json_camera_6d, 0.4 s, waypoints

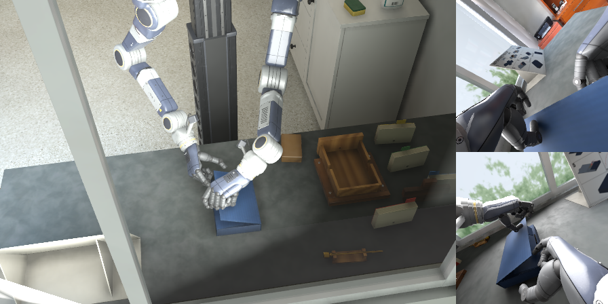R -27 79 1599, 85 48 20, -31 77 -56, 45, tips 15 6 121, 15 88 122, 6 44 75, -10 40 66, -21 39 60. L -29 170 1476, -17 87 46, 89 -6 44, 17, tips 17 -25 106, 17 -70 107, 7 -44 74, -10 -40 66, -21 -39 60. Base. Camera 1285, -3 -67 -74
{"right": {"position": [-0.027, 0.079, 1.599], "rotation": [0.421, -0.414, -0.807, -0.306, 0.772, -0.556], "gripper": 0.045, "thumb": [0.015, 0.006, 0.121], "index": [0.015, 0.088, 0.122], "middle": [0.006, 0.044, 0.075], "ring": [-0.010, 0.040, 0.066], "little": [-0.021, 0.039, 0.060]}, "left": {"position": [-0.029, 0.170, 1.476], "rotation": [-0.414, -0.487, 0.769, 0.894, -0.056, 0.445], "gripper": 0.017, "thumb": [0.017, -0.025, 0.106], "index": [0.017, -0.070, 0.107], "middle": [0.007, -0.044, 0.074], "ring": [-0.010, -0.040, 0.066], "little": [-0.021, -0.039, 0.060]}, "base": [0.000, 0.000, 0.000]}

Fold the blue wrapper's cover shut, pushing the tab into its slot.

{"right": {"position": [-0.026, 0.077, 1.597], "rotation": [0.426, -0.395, -0.814, -0.305, 0.784, -0.541], "gripper": 0.048, "thumb": [0.014, 0.006, 0.121], "index": [0.012, 0.094, 0.122], "middle": [0.006, 0.044, 0.075], "ring": [-0.010, 0.040, 0.066], "little": [-0.021, 0.039, 0.060]}, "left": {"position": [-0.034, 0.183, 1.487], "rotation": [-0.397, -0.492, 0.775, 0.911, -0.108, 0.398], "gripper": 0.018, "thumb": [0.017, -0.025, 0.106], "index": [0.017, -0.070, 0.107], "middle": [0.007, -0.044, 0.074], "ring": [-0.010, -0.040, 0.066], "little": [-0.021, -0.039, 0.059]}, "base": [0.000, 0.000, 0.000]}
